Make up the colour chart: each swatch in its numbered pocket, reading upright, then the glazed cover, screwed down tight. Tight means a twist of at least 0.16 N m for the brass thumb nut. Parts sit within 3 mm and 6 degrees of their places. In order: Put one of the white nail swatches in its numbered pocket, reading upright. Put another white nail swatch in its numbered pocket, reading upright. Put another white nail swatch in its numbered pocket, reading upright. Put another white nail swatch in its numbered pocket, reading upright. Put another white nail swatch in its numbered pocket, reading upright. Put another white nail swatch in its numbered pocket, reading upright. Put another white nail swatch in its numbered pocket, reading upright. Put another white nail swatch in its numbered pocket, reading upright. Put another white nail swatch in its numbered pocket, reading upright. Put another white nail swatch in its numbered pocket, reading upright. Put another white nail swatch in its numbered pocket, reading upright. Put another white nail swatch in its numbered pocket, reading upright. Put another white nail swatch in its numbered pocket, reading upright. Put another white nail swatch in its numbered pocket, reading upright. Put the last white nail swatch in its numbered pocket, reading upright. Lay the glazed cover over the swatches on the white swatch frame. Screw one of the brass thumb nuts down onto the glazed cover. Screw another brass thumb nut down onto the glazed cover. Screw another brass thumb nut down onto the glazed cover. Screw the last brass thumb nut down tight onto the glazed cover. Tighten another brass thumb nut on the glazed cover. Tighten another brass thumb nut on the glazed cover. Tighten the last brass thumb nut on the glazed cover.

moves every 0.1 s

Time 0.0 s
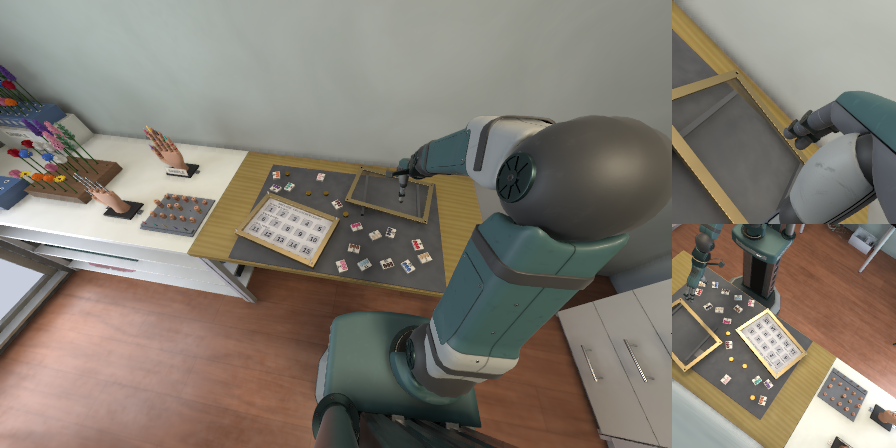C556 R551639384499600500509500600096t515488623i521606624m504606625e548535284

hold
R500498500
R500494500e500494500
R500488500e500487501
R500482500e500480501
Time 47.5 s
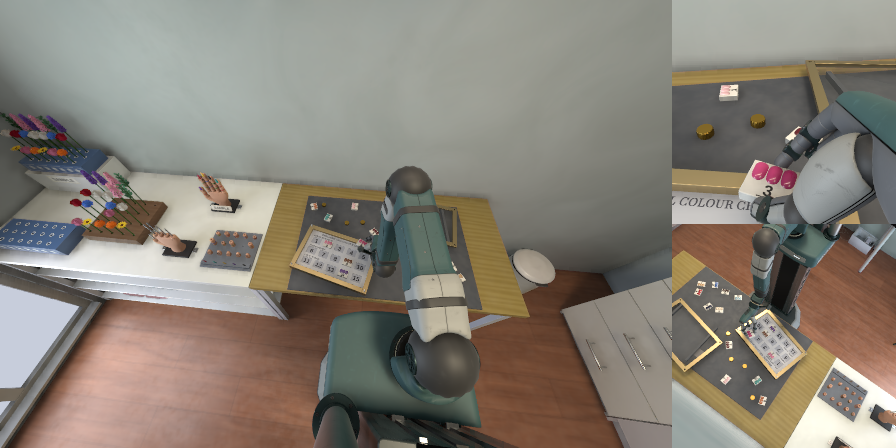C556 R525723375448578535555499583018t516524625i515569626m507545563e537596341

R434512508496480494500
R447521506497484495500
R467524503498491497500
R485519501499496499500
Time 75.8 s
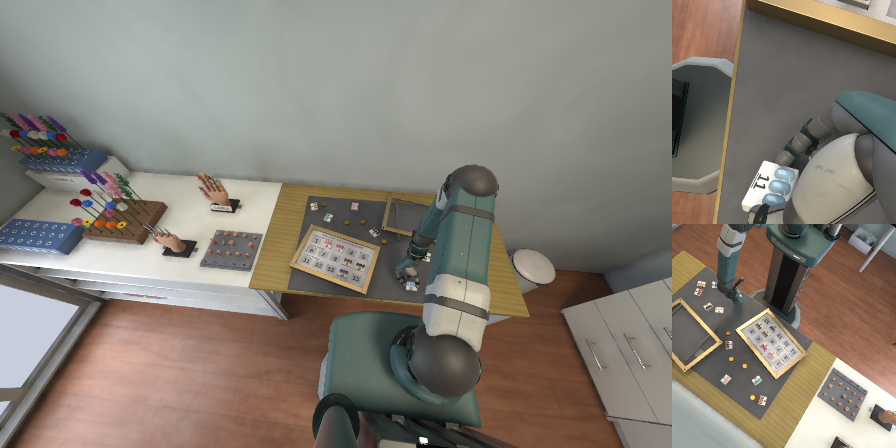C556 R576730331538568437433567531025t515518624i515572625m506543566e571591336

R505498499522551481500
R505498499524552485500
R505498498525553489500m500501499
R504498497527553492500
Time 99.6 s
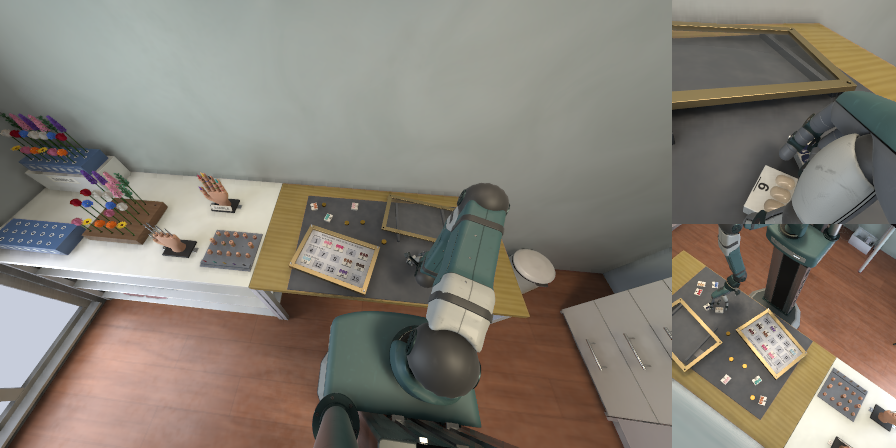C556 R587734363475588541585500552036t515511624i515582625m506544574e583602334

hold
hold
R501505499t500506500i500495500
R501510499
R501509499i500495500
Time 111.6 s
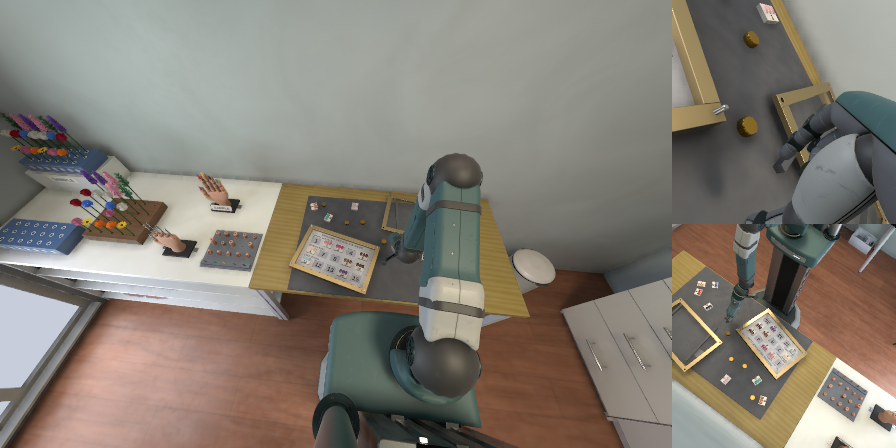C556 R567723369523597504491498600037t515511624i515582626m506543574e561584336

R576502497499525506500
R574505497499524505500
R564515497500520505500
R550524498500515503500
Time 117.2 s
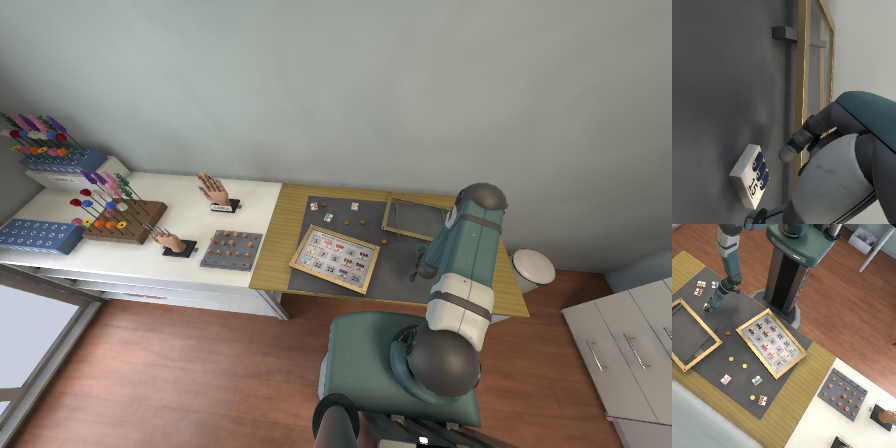C556 R602734368562577517474500597033t515513625i515580625m506543574e582602334

R500503500
hold
hold
R499506501501499499500t500506500i499494500
R499512502501498497500t500512500i499488500
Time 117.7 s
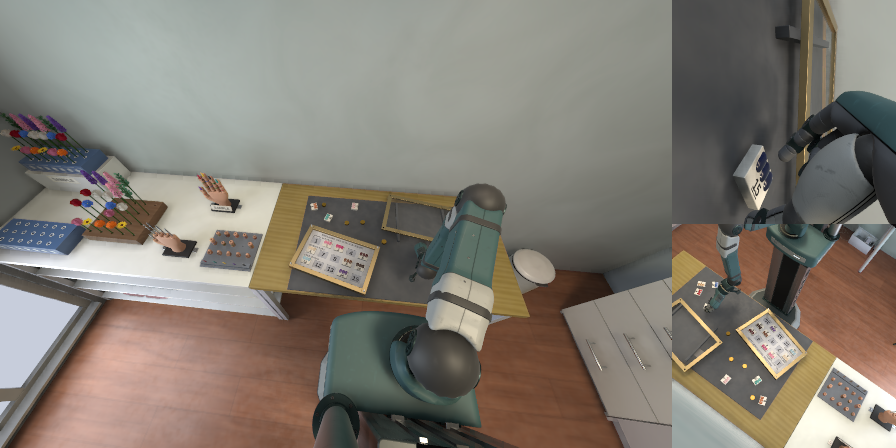C556 R602735368562577517474500596032t515514625i515579625m506543574e582604335

R499510501t500512500i500489500
R500504501500499499500t501505499i501496499
R500500500t501508498i501492498m500500497
hold
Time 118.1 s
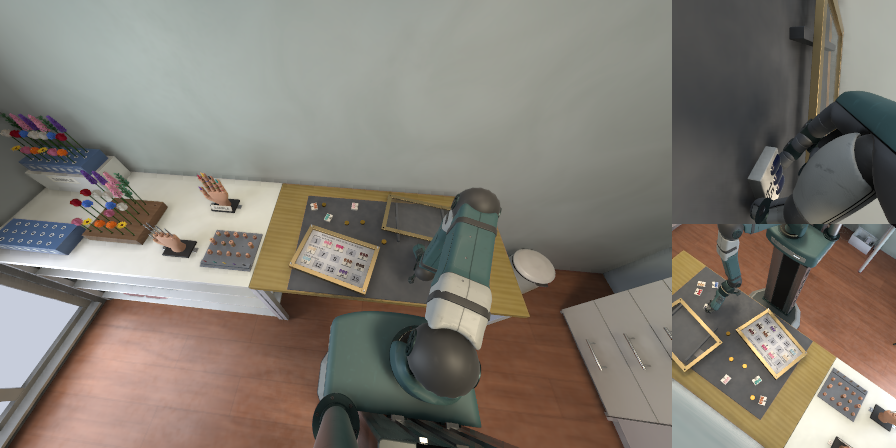C556 R602738369563575519472500596018t515524624i515570625m506543573e582607335

Rm500500497
R500499500500501501500t500506499m500500497
R501498501498507510500m500500497
R503498502497515519500m500500497
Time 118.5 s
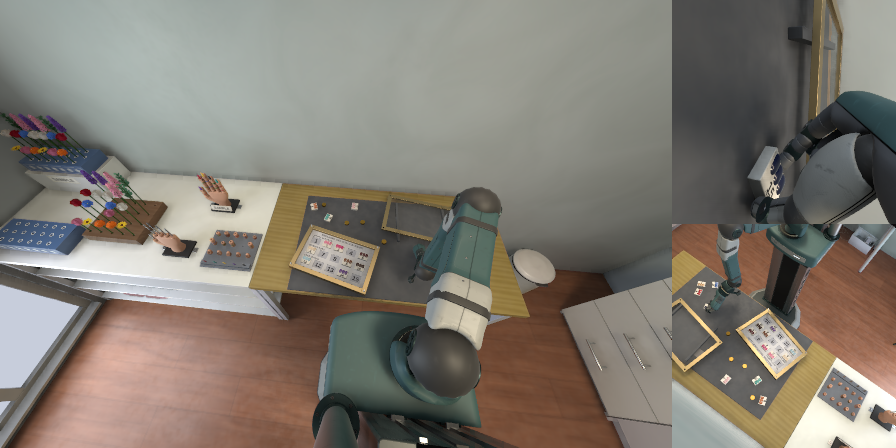C556 R602738368560578516475500597017t515524624i515569625m507543569e582606335

R505497503497524528500m500500497
R505497503499531532500
R506497502502535532500m500500497
R505499501506538530500
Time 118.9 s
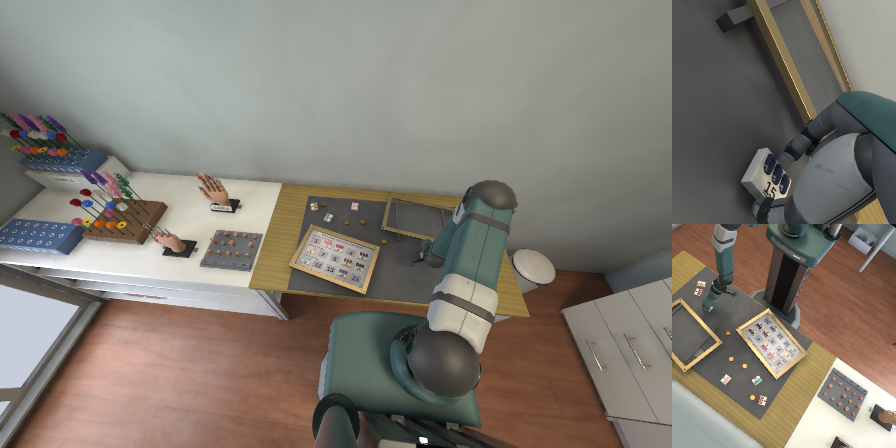C556 R603737369525597497515499599017t515524624i515569625m507543566e584598332

R505499499510539527500
R505500497513540525500m500501498
R504501496517540523500
R503502495520538521500
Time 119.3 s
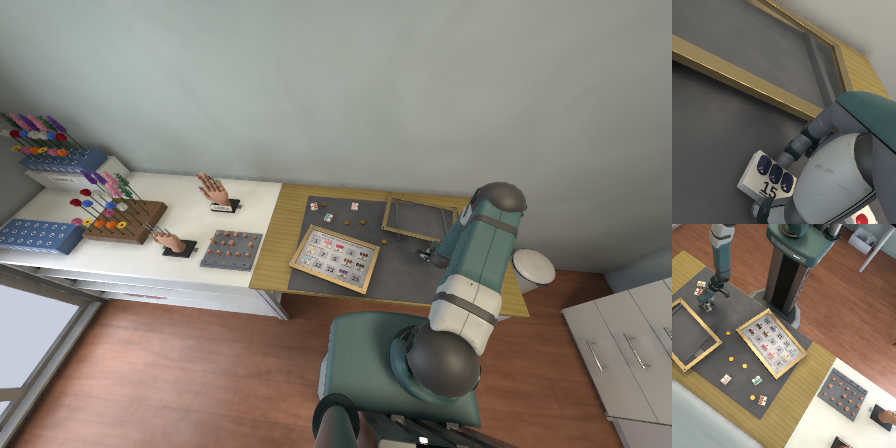C556 R603737369489599510566499576018t515524624i515569625m507544563e588598331

R502502494525536519500
R501502494528533517500
R500503494528527514500
R500503495524520510500
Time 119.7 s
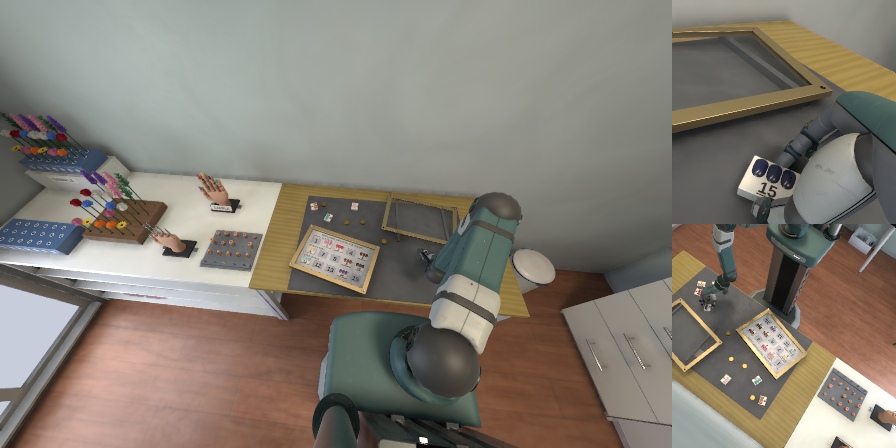C556 R603737368480584551593499538018t515524624i515569625m507544563e590607331

R500502497515511506500
R500500499
R498492499
R494483499500498499500
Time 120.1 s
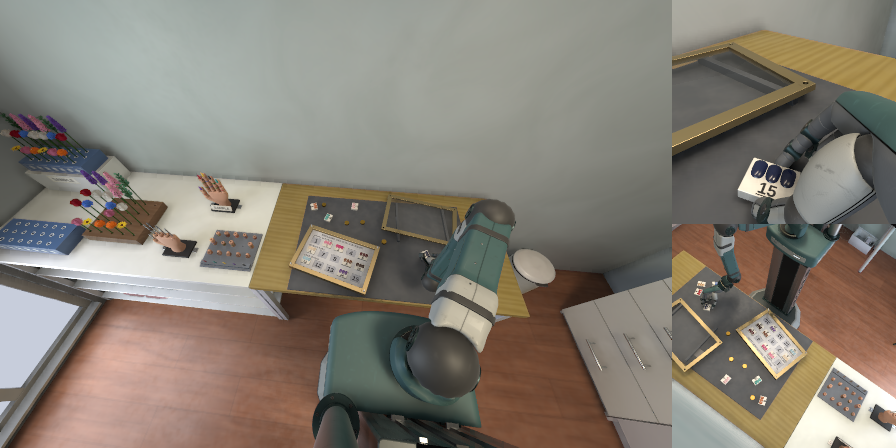C556 R603736368481575563596500529018t515524624i515569625m507544563e591611331

R481475497499495499500
R465473495498492499500
R447481491496487499500
R436492489496484498500
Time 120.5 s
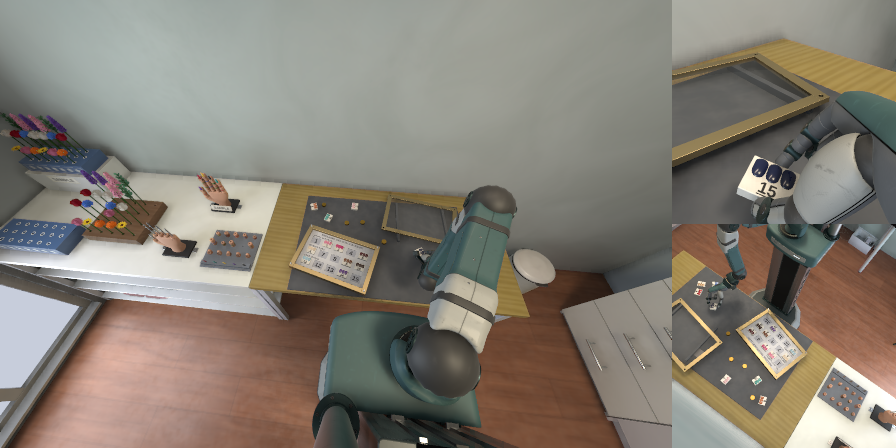C556 R590727365476577559592500539018t515524624i515569625m507544563e584602333

R431498486496482497500
R431500485496480497500
R431500483495480497500
R431500481496479497500
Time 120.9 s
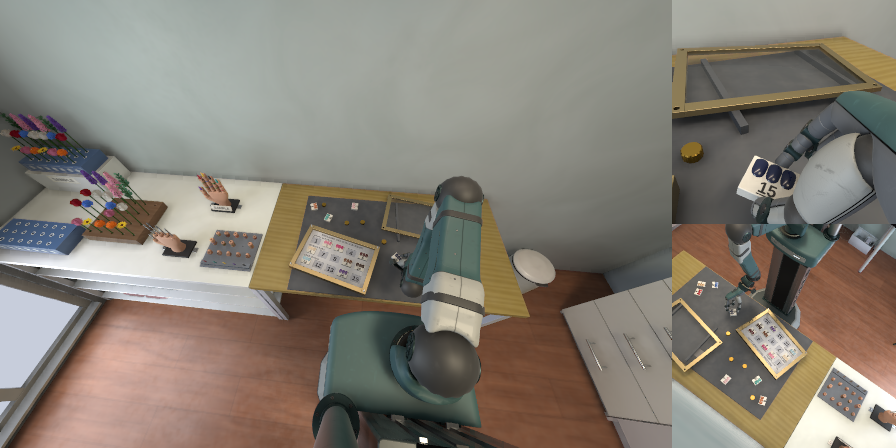C556 R563727357465582546579499562018t515524624i515569625m507544563e568602340

R432499479496478497500
R433500478496477497500
R435500477497477497500
R438501476497477497500
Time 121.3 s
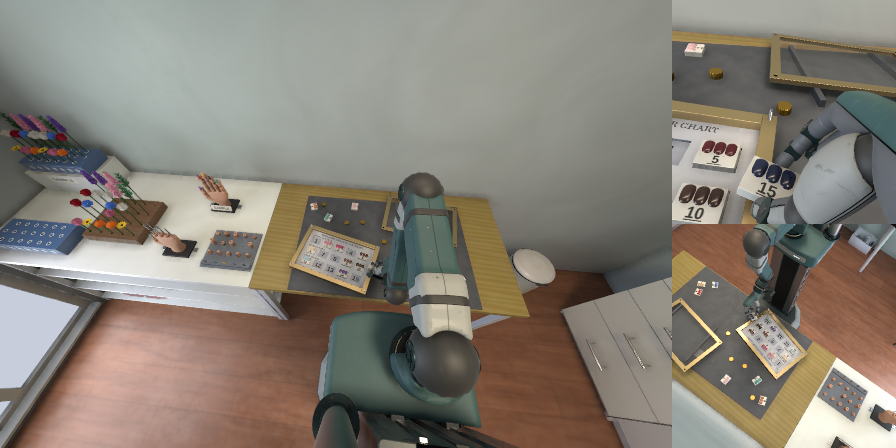C556 R537726347458586529556499583018t515524624i515569625m507544563e546603343

R448506479498480497500
R460512483498484498500
R476515490499490499500
R488514495
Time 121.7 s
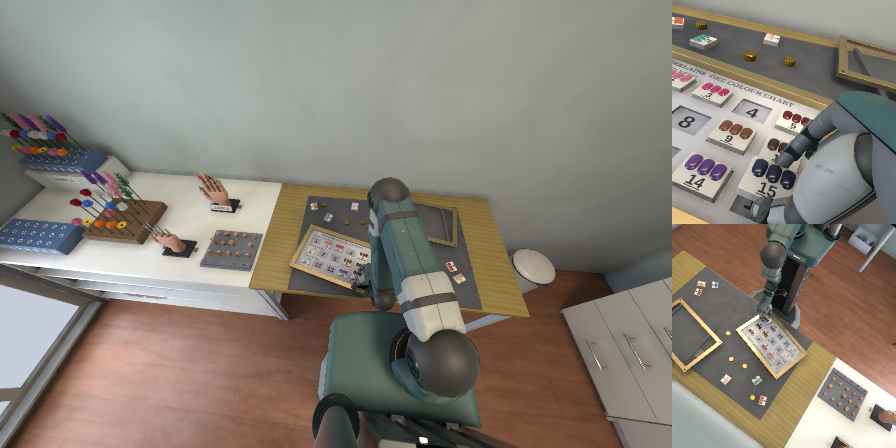C556 R521730340456588518536500593018t515524624i515569625m507544563e530607342

hold
R499503500
hold
hold
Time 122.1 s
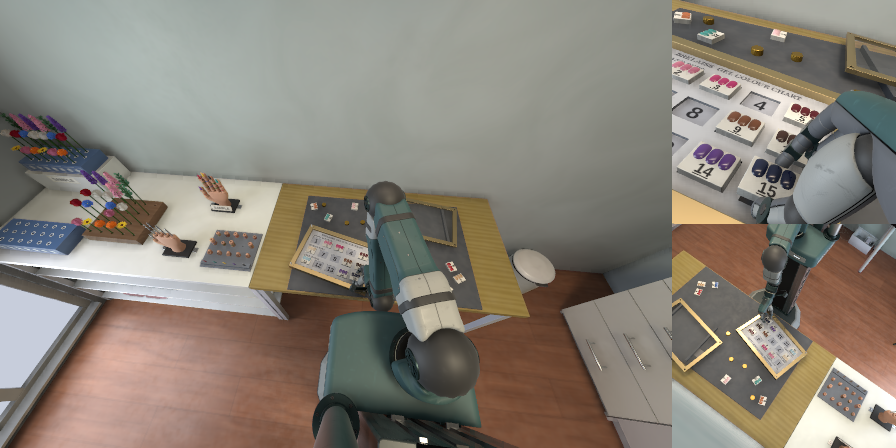C556 R520732339455588517535500594018t515524624i515569625m507544563e528609342

R501502499501502502500
R503504498501505504500
R503504498501504504500
R502504499
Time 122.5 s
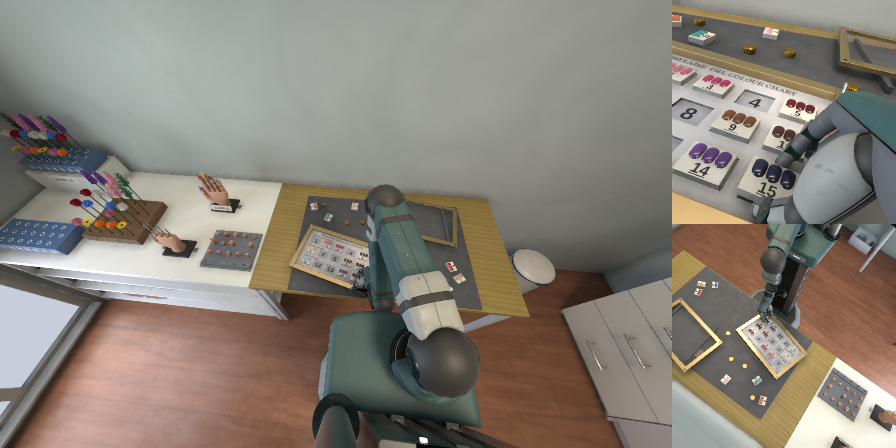C556 R521734339453586520539500592018t515524624i515569625m507544563e529612342

hold
R501502500500500500500
hold
hold
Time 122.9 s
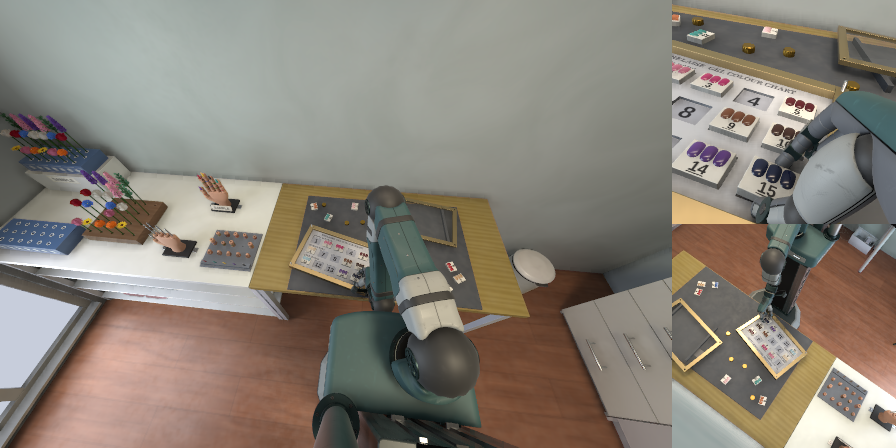C556 R521734339453586520539500592018t515524624i515569625m507544563e529613342

hold
R500500500t500503500i500497500
Rt500499500i500499500
Rt500498500i500502500
Rt500498500
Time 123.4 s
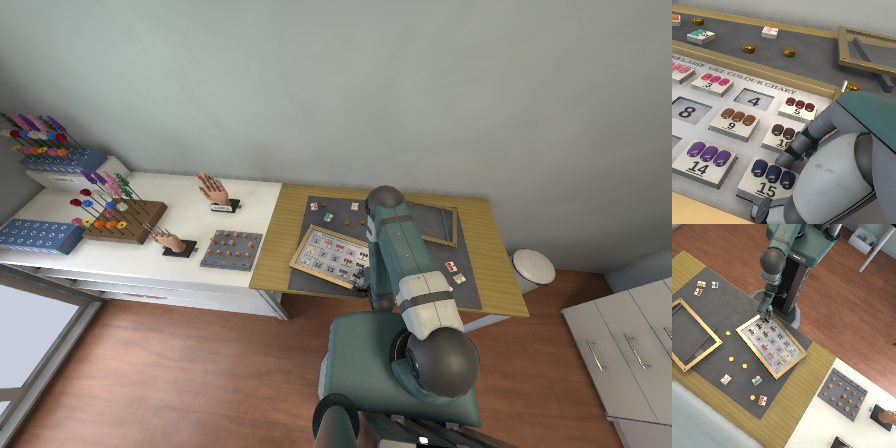C556 R521734339453586520539500592020t515523624i515570625m507544563e529613342

Ri500502500
Rt500499500
hold
Rt500498500
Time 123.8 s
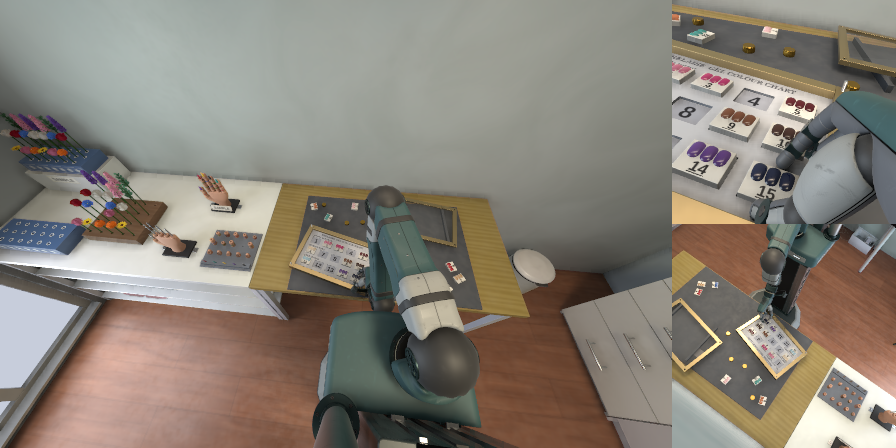C556 R521734339453586520539500592021t515522624i515572625m507544563e529613342

R500499500
R500496500
R500494500
R500492500m500500502
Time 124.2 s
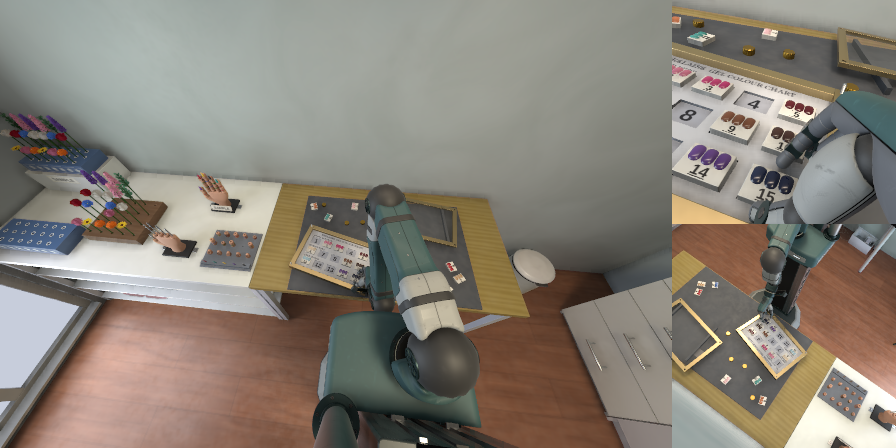C556 R521733339453586520539500592022t515521624i515572625m507544563e529612342

R500493500i500501500m500499506
Rm500498507
Rm500499507
Rm500500506
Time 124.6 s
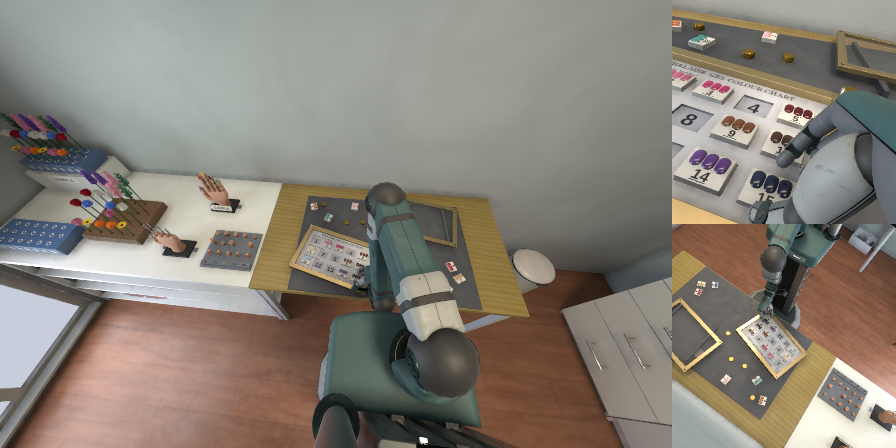C556 R521731339453586520539500592022t515521624i515573625m507543571e529610342

hold
R500495501t500491500i501510500
R498485504
R491478514501499502500t500492500i500508500
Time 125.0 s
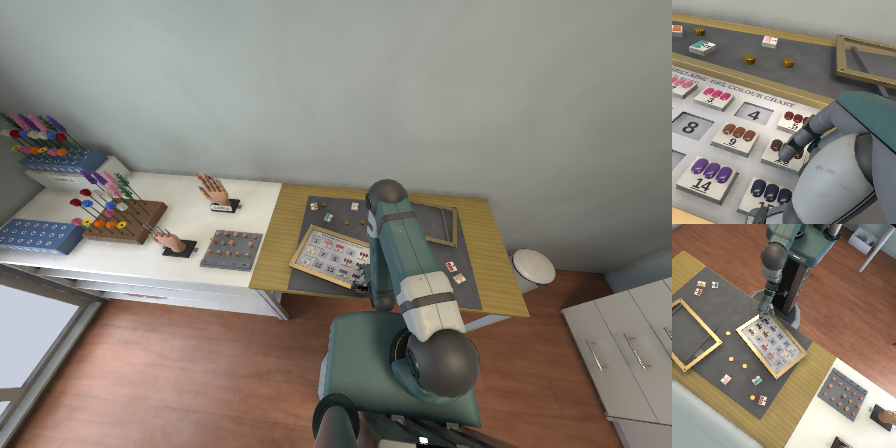C556 R520728340452586520539500592034t515514624i515581625m507543574e529607341

R481479528502499503500
R471486544503498505500
R463493556503498506500
R459498561503499507500
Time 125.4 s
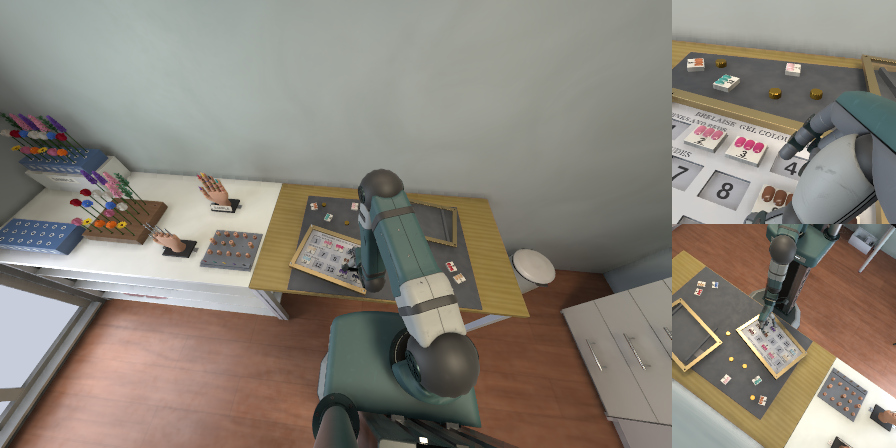C556 R507723359446581522537500593036t515511624i515582625m507543574e524597338

R459500562503500508500
R460501562504500508500
R461501560504500508500
R467501551503501507500
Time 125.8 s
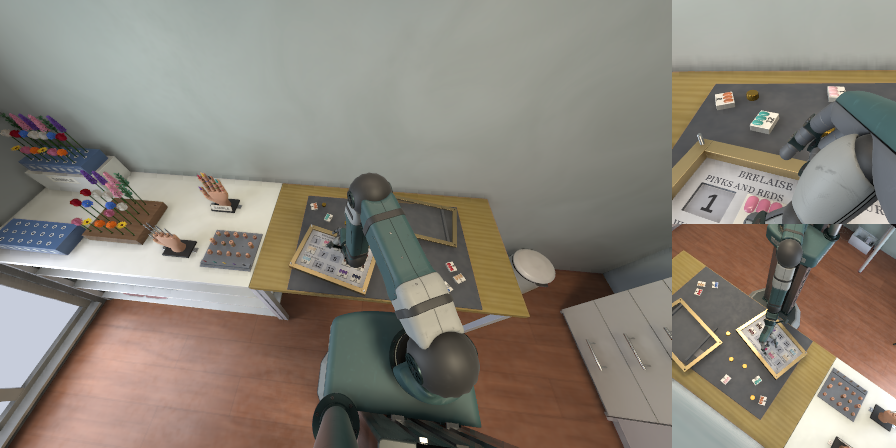C556 R490723383437573526537500593036t515511624i515582625m507543574e517598337

R477500537501501505500
R488500521
R496500509501500501500
hold
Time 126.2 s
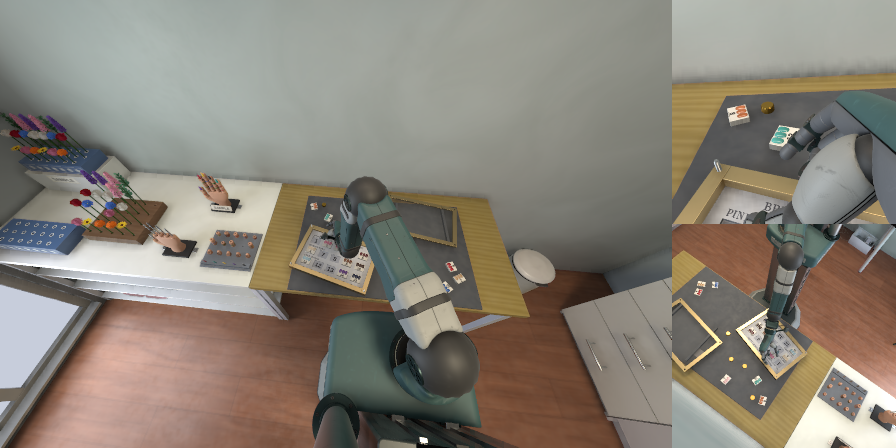C556 R485723391434571527537500593036t515511624i515582625m507543574e516601337

hold
hold
hold
B501500500
B509500500
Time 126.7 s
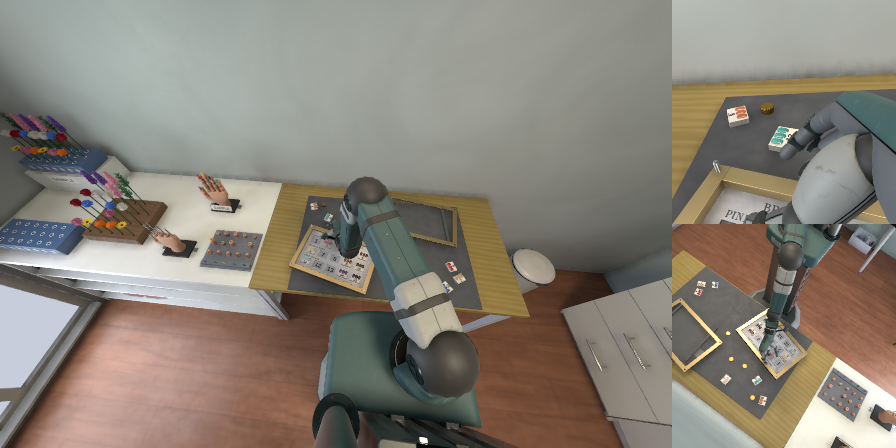C556 R485723391435571527538500593036t515511624i515582625m507543574e516601337

R500500500 B524500500
B541500500
B552500500
B555500500
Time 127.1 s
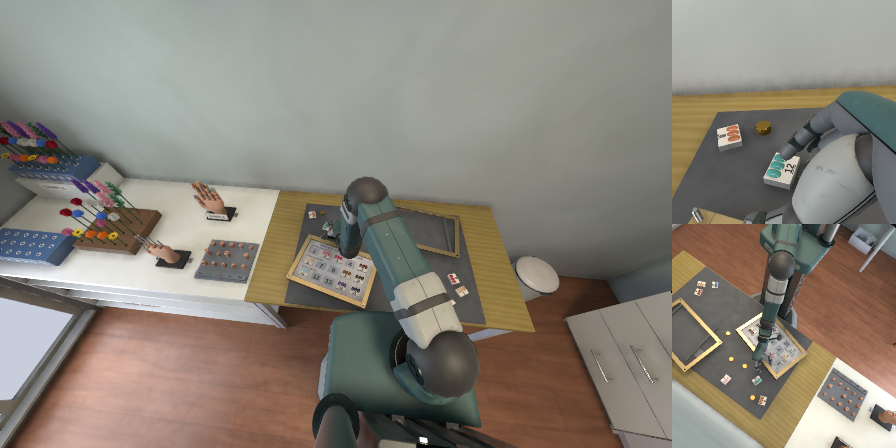C556 R485723391435571527538500593036t515511624i515582625m507543574e515601333

B550500501
B539500501
B523500500
hold
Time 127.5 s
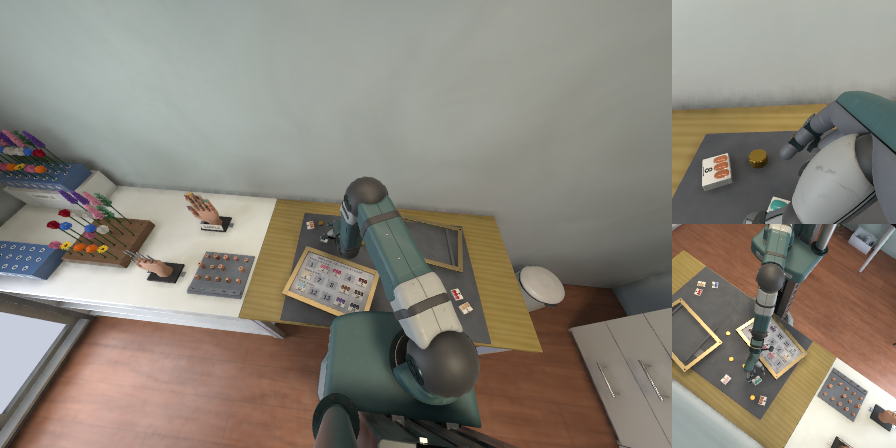C556 R485723390434571526538500593036t515511624i515582625m507543574e515601335

R500498497
hold
hold
hold
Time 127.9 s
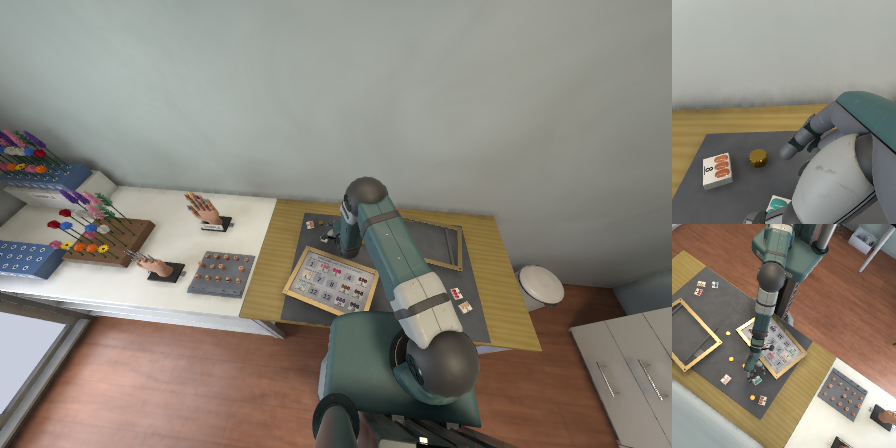C556 R485723391434571527538500593036t515511624i515582625m507543574e516601336

hold
hold
R501505500
R501511500
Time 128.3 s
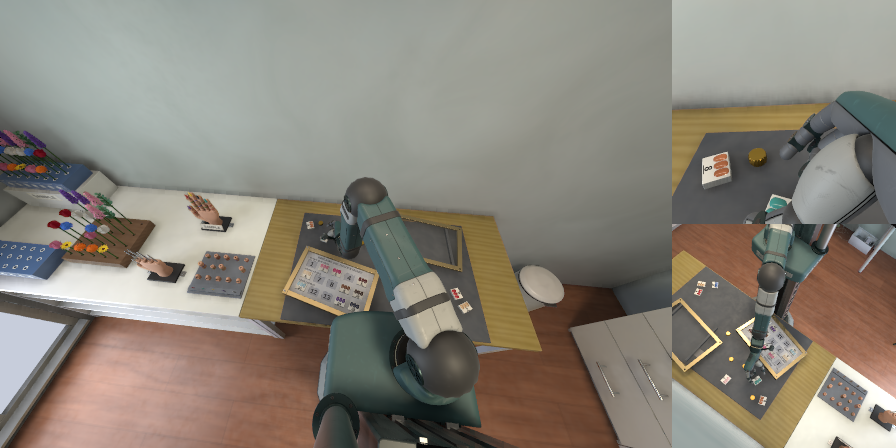C556 R485724391435571527538500593036t515511624i515582625m507543574e516601337

R501520500
R501526500
R501524500
R501516500
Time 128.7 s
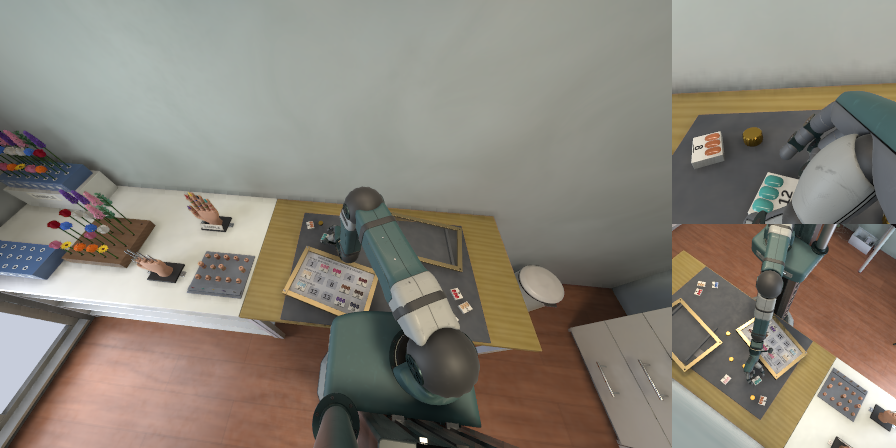C556 R485732391435571527538500593036t515511624i515582625m507543574e515610338

R500507500
hold
R500500501
hold
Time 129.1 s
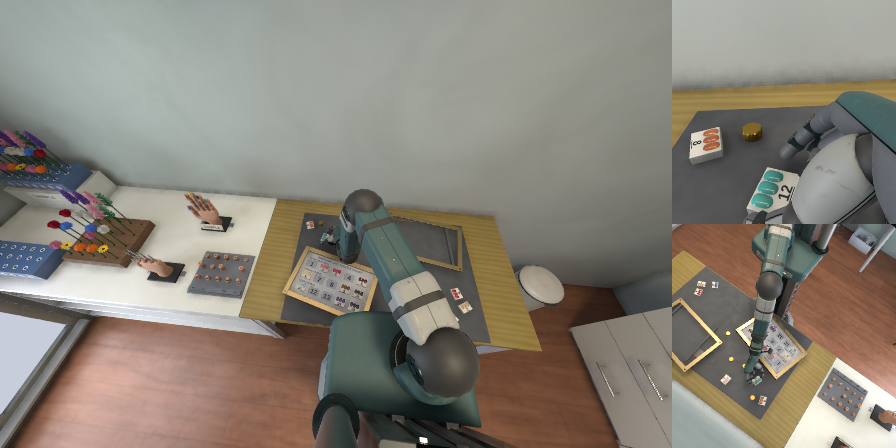C556 R485734391435571527538500593036t515511624i515582625m507543574e515612338

R501501500t500506500i500495500
R501506501
R501510502i500495500
R501509501t500504500i500495500
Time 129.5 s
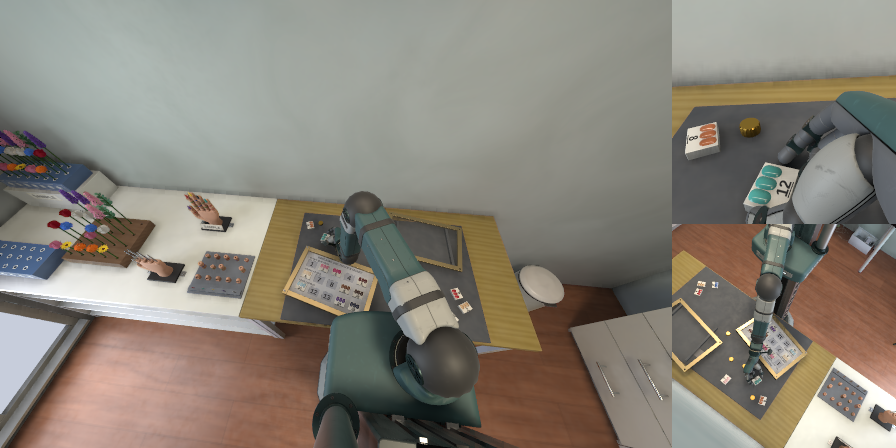C556 R485737391435571527538500593029t515517624i515577625m507543574e515615338

Rt500503500i500495500
R500500500t500503500
R500500500499499499500t500501500i500499500
R499499502497495492500t500505499i501495499m500500499
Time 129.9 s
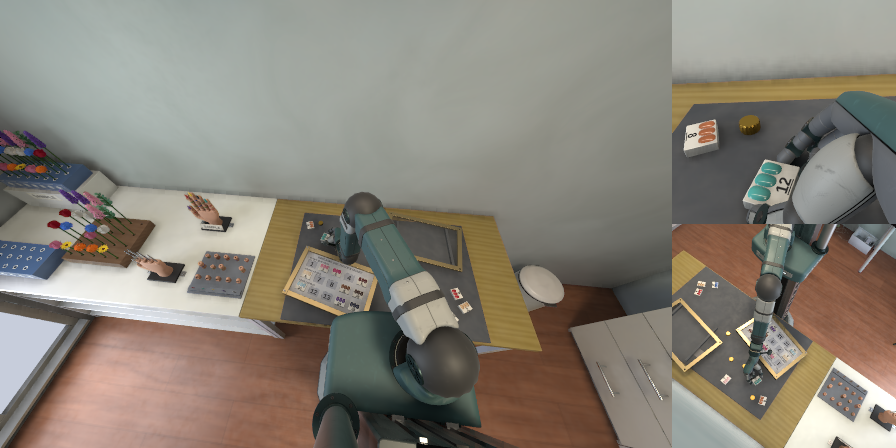C556 R485738392436572526537500593026t515518624i515575625m507543574e515615338

R498498502494489483500t500507499i501493499m500500497
R496496503493482475500
R496496503493475470500t500508499i501492499m500500497
R495497503496471469500m500500497
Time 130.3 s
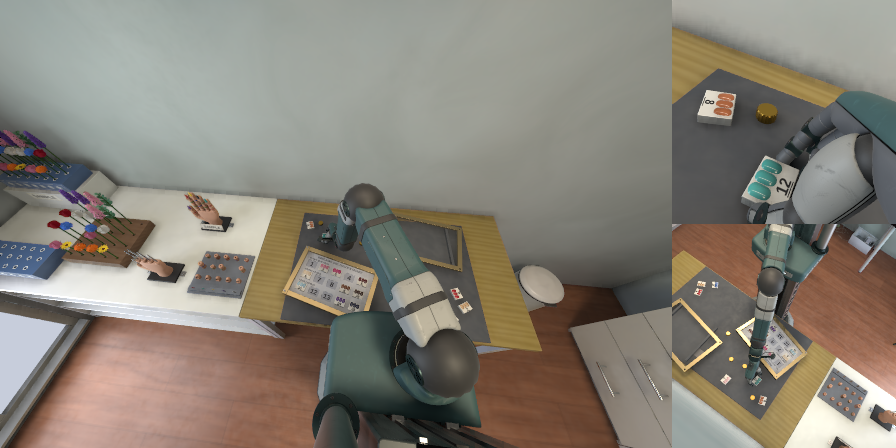C556 R485737392462592505510499600025t516519624i515574625m507543570e515607337

R495498502499468471500m500500497
R495499500502467473500m500500497
R496499500505465474500
R496500499508465475500m500500497
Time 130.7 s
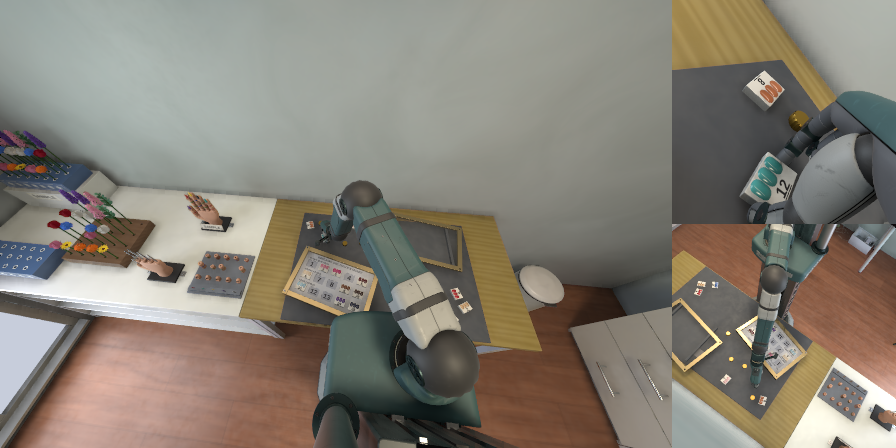C556 R484737392499600500462499593025t516519624i515574625m507543567e513603336

R496500497511464477500
R496501496514465478500m500500497
R497502495517466479500
R498502495518472483500
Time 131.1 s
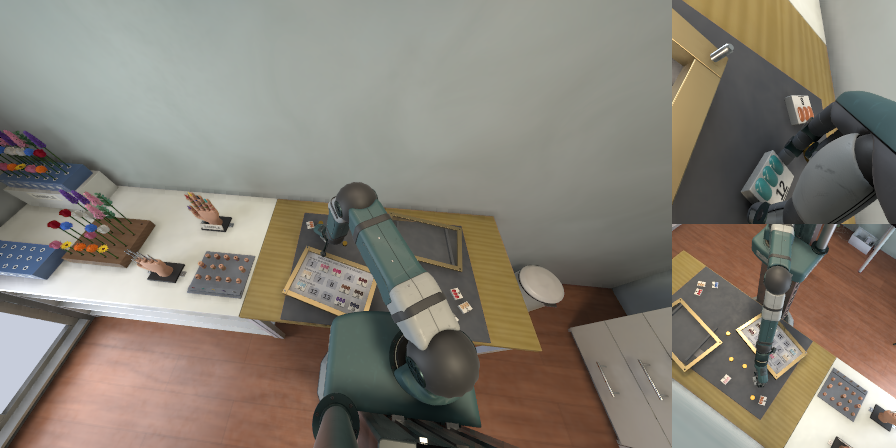C556 R484737392522594527423500564025t516519624i515574625m507543564e510603335

R499502496516478487500m500501499
R499501498510487492500
R500499499
R500492499499500500500
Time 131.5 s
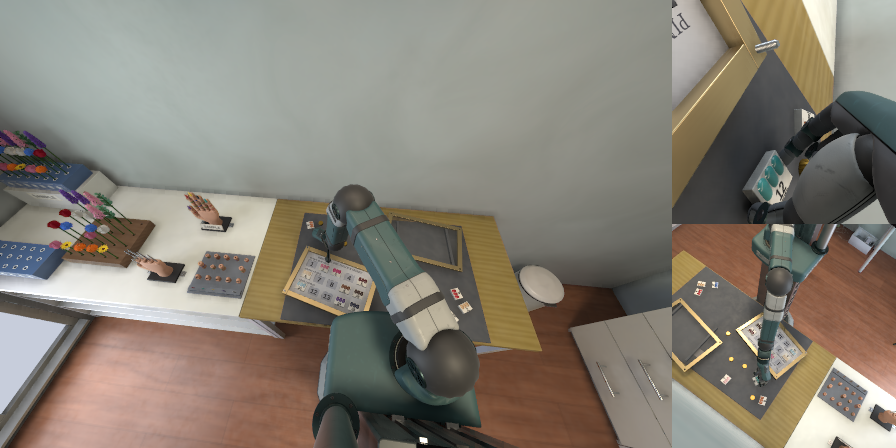C556 R484737392525587542414500551025t516519624i515574625m507544563e509605334

R500483497496504502500
R499471493490511507500
R499467486482519511500
R498475480474529515500
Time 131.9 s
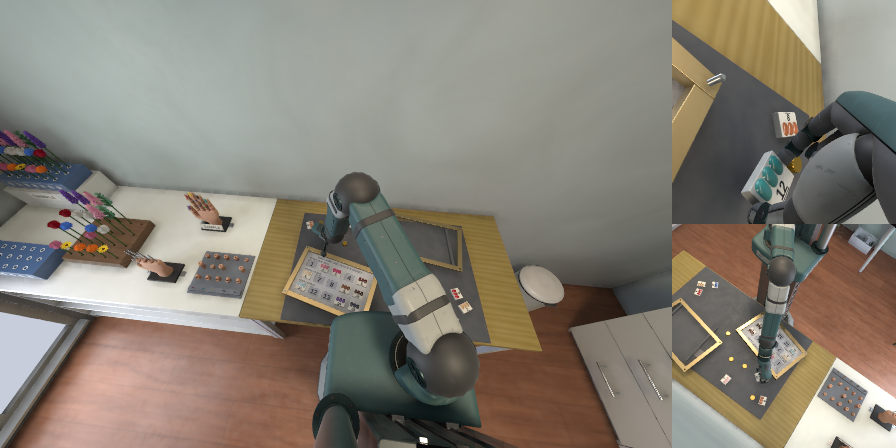C556 R483727388522594526422501563025t515519624i515574625m507544563e509593332

R497487475469538516500
R497496473468543514500
R498499472469545511500
R498501470471546507500
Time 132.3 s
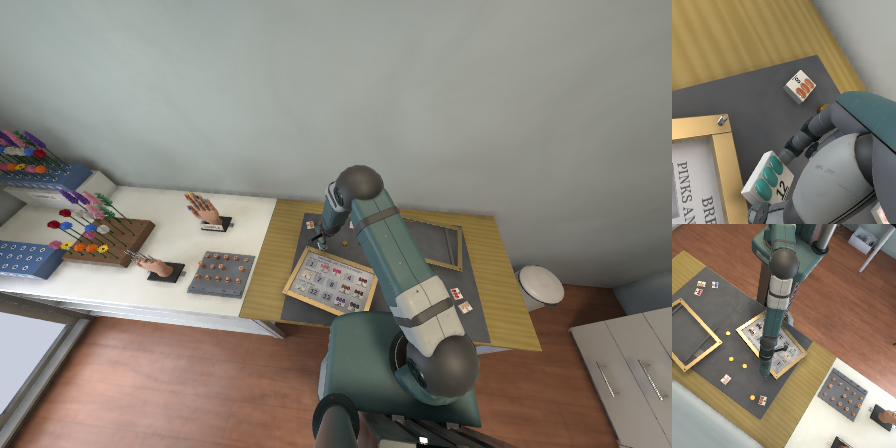C556 R482724373500595470473529592025t515519624i515574625m507544563e510587330

R498502469473547504500
R498502468475548500500
R498502467476548496500
R498501467478547492500
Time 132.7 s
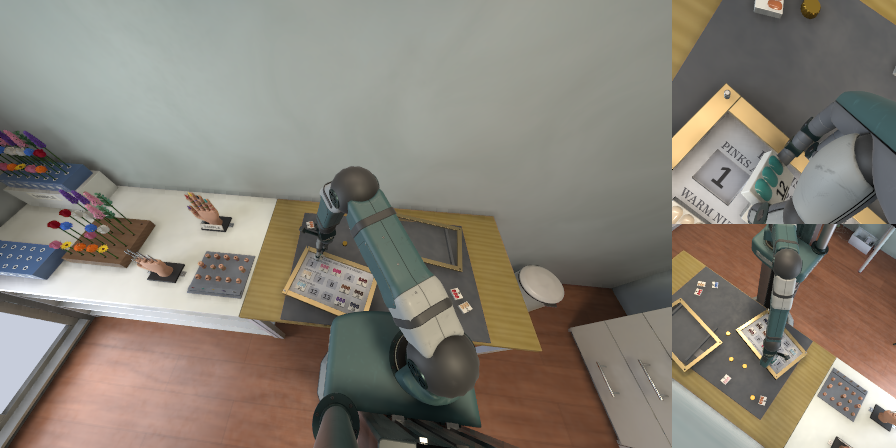C556 R480725359473581448533559574025t515519624i515574625m507544563e508586329

R497501466480546488500
R496500465483545484500
R495500463485544480500
R494500463488542476500
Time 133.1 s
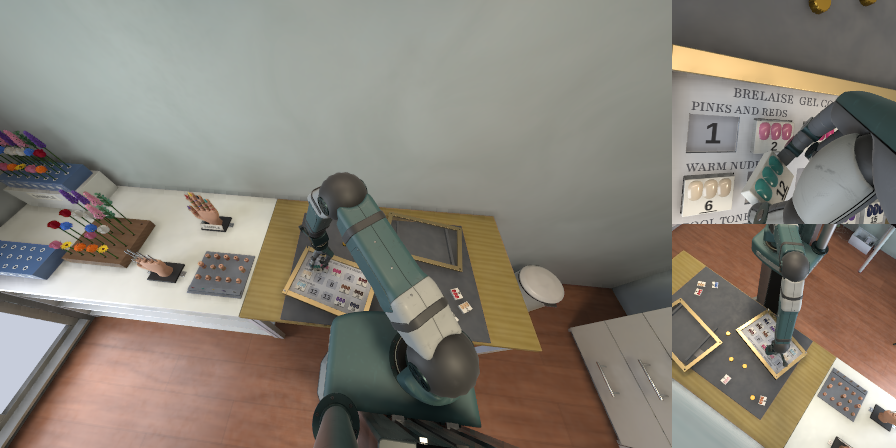C556 R478725344460578453580555523025t515519624i515574625m507544563e502588326

R493499463491539473500
R492499463494535470500
R492501465497531468500
R493509471500525471500
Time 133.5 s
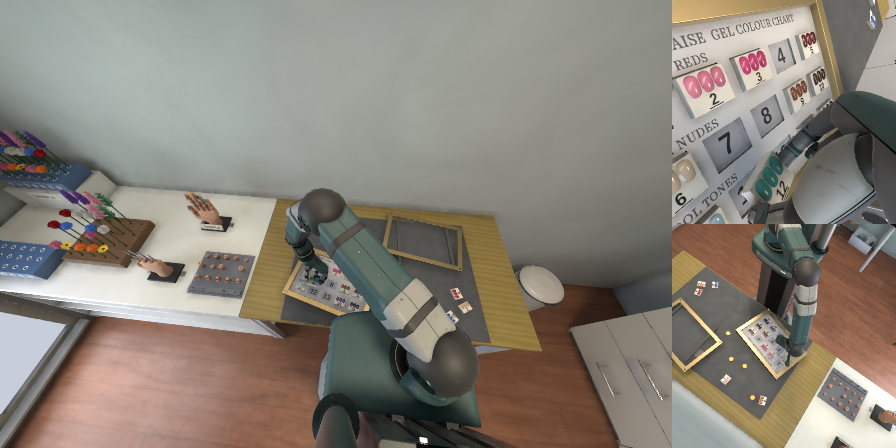C556 R476725330476590465596517477025t515519624i515574625m507544563e491593320

R494517478502518476500
R497519487502510485500
R500516495501504494500
R502509500500501499500
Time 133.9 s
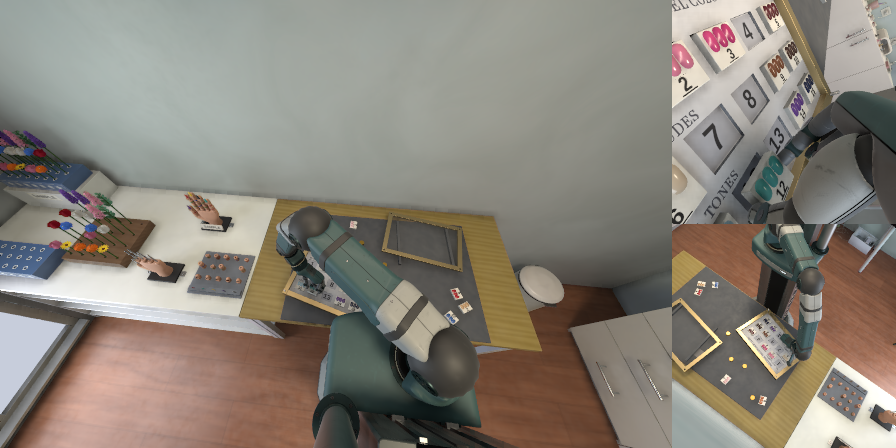C556 R475732325488594469594500465025t515519624i515574625m507544563e485604317

R501503501t502508499m500501499
hold
hold
R500501500498498501500
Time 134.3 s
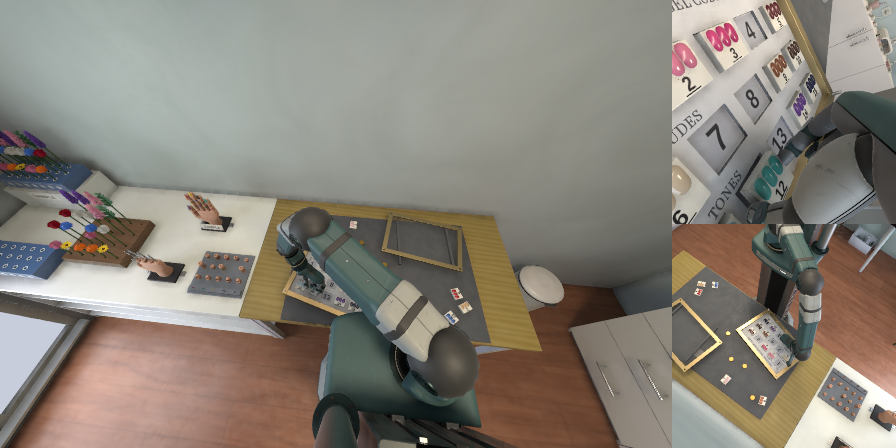C556 R475732326488594469594500465026t516519624i515574625m507545562e485605317

R500502500496496501500
R500504500497497501500
R500504501
R501503501
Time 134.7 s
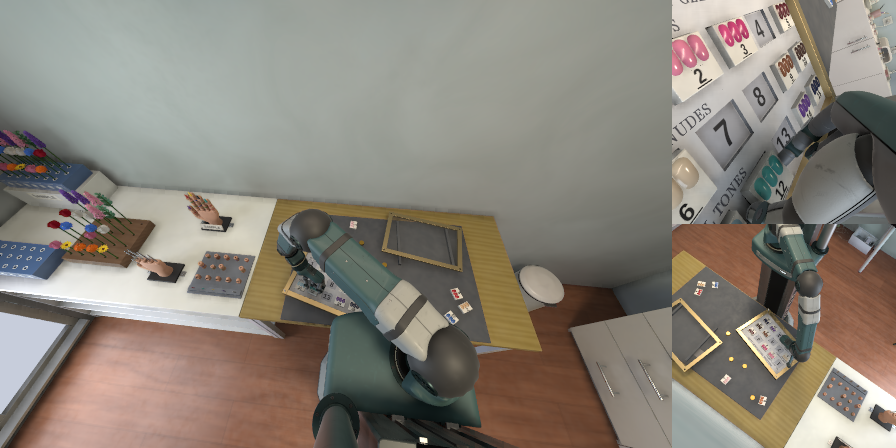C556 R475734326488593465595500469026t516519624i515574625m507545562e485607318

R501502501
hold
hold
hold
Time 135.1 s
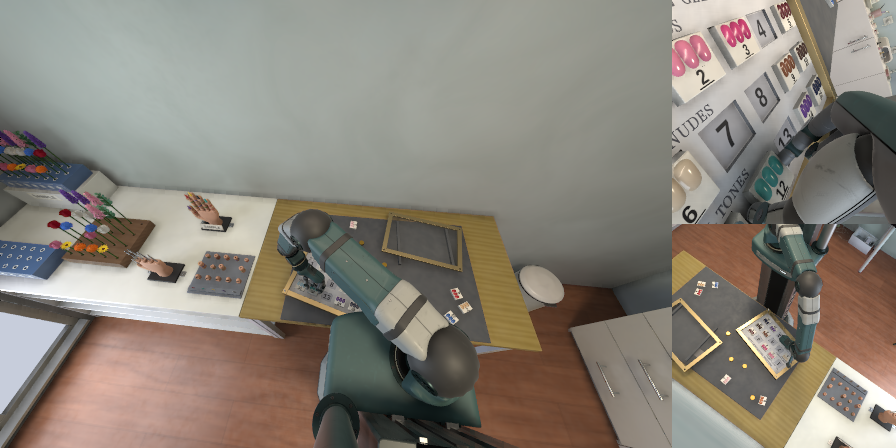C556 R475734326488593465595500468025t516519624i515574625m507545562e485608318

R500494503498499500500
R499489506497498501500
R499491505
hold
